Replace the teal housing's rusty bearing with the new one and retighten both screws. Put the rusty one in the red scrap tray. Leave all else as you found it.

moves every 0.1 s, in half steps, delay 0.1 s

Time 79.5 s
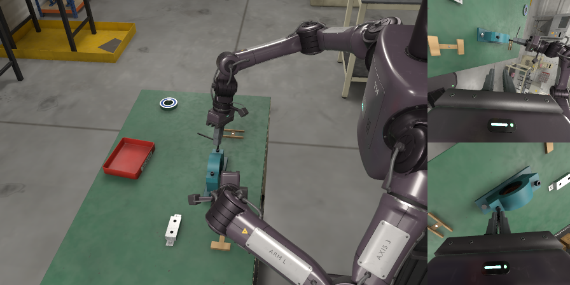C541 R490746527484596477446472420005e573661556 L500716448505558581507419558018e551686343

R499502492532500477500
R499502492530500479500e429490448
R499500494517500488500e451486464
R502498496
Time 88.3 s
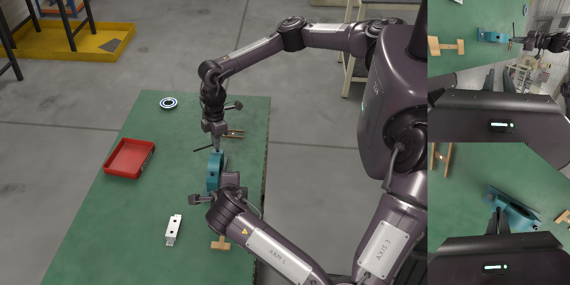C541 R489746524500600500550500413005e555652547 L499716448505558581507419558018e551686343

R507496493500390500500
R508496495500390500500e488478495
R508496495500388500500e488476495
R508496497500388500500e490480495
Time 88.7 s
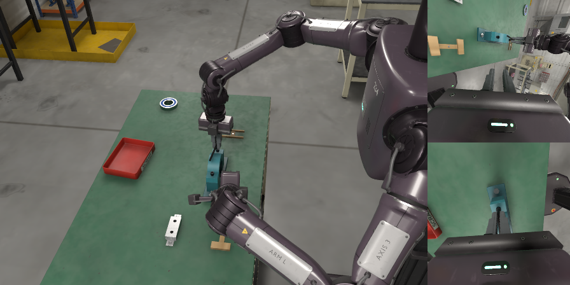C541 R490746523500600500598500481005e554648547 L500716448505558581507419558018e551686343

R508496497500388500500e491482495
R508498499500388500500e491480495
R506498501500390500500e493476495
R506498501500390500500
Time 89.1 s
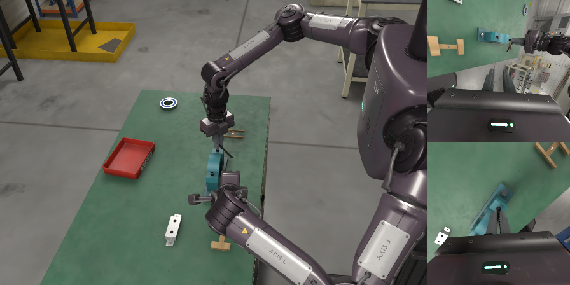C541 R492746523500600500578500562005e553643547 L500716448505558581507419558018e551686343

R504498502500388500500
R504498504500388500500
R502498504500388500500
R502498504500388500500
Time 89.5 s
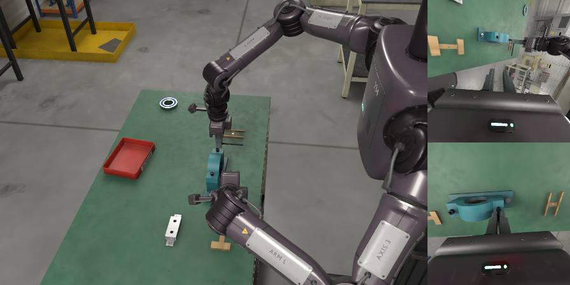C541 R492746525500600500504500600005e552638546 L500716448505558581507419558018e551686343

R500498502500388500500
R498498502500390500500
R498498502498388500500e493500493
R498498500500388500500e495508494
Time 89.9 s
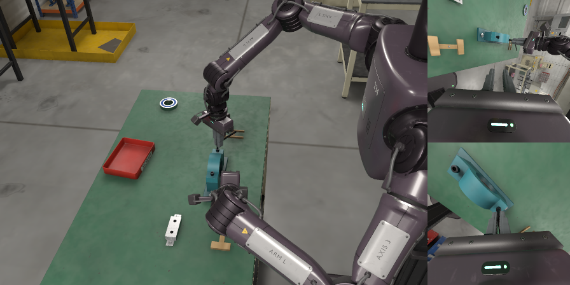C541 R492746526500600500427500568005e550633545 L500716448505558581507419558018e551686343

R498496500500394502500e495504494 Le494500505
R498496500500416500500
R500494498500444500500
R500492498500472500500
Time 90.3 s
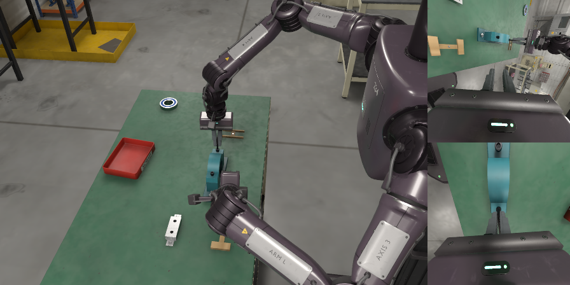C541 R491746526500600500400500504005e550633544 L500716448505558581507419558018e551686343

R502486498
R501476494498504500500
R503470488496512500500
R504466474492528499500
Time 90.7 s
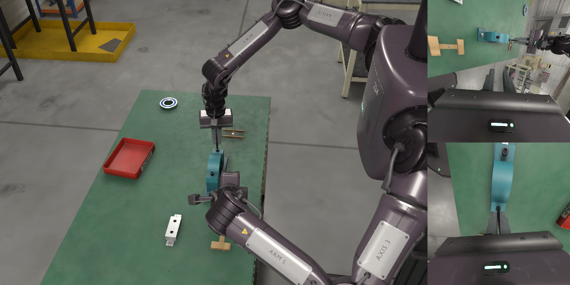C541 R490742525500600499400500498005e550631544 L500716448505558581507419558018e551686343

R502462454486544497500
R500466434480564496500
R499476418475580492500
R498486412473586488500
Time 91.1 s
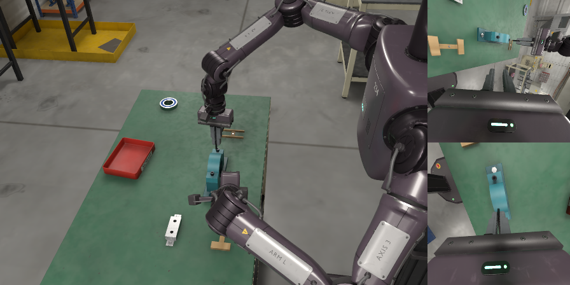C541 R490735513500599487407505538005e552631547 L500716448505558581507419558018e551686343

R500492408470588485500
R500498408470586479500
R498502408470584475500
R498502408469584471500
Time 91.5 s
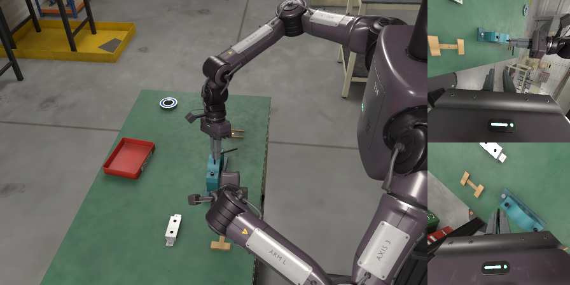C541 R489734493498594466452529583005e554639548 L500716448505558581507419558018e551686343

R500498410469580467500
R501494418471572466500
R500492430475562468500
R499492448482546474500
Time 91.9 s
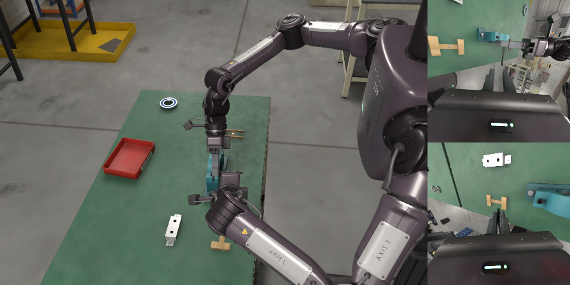C541 R488734474495585448514553584005e554650546 L500716448505558581507419558018e551686343

R501494466486528483500
R503496484493514493500
hold
hold
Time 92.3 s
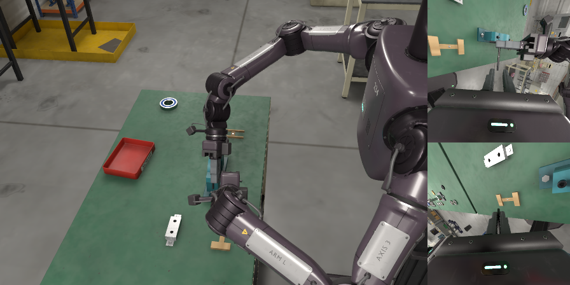C541 R488733467494581442535556575005e555655545 L500716448505558581507419558018e551686343

R502498500
L502500502
R502498500 L503506510
L502514522
L502526540
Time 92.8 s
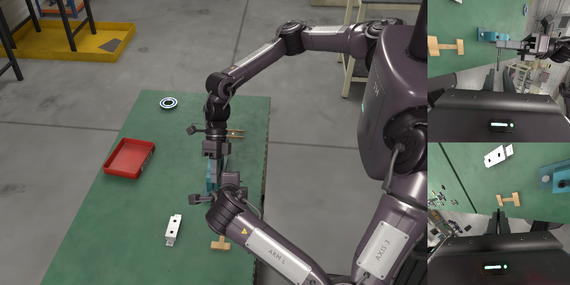C541 R488733467494581442535556575005e555655545 L500717449505558581507419558018e551686343

L501536554502500502500
L501538554
L502532548
L503524538
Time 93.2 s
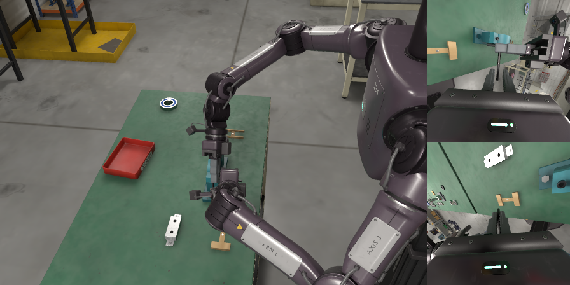C541 R488733468494581442535556575005e555655545 L499725461505558582507418557018e549690351

L502518526
L503512516
L503506508500500502482
L502502502
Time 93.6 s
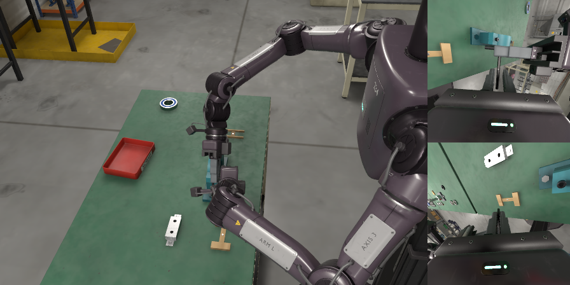C541 R488733468494581442535556575005e555655545 L499729466505558582507418557018e548692356

hold
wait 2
L504498500500500500500
R502500500500500500513
hold
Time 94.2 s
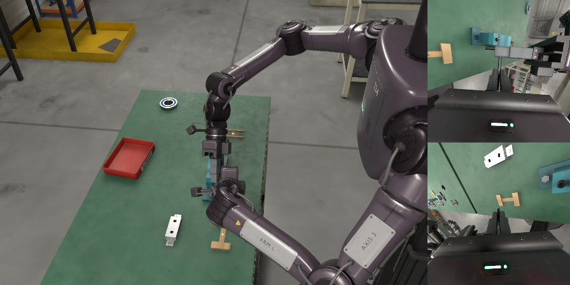C541 R488733468494581442535556575005e555654545 L499729466504558581507419558006e548693356

hold
L502496500
hold
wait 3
R504498498
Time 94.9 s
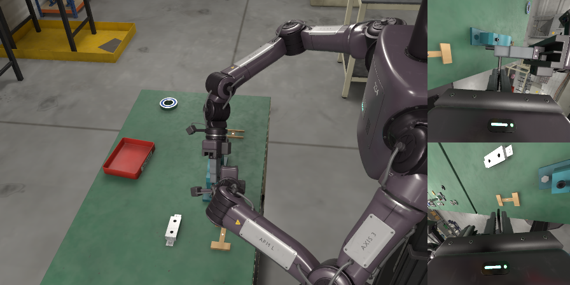C541 R488733468493581442535556575018e555655545 L499729467504558581507419557006e548693357

hold
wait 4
R502498502
hold
hold
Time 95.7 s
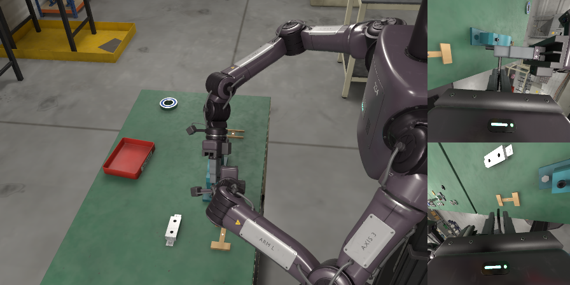C541 R488733468493581442535556575018e555655545 L499729466504558581507419558006e548693356

hold
R505490506
R505478516500502498500e503484508
R505472534499510494500e507478515
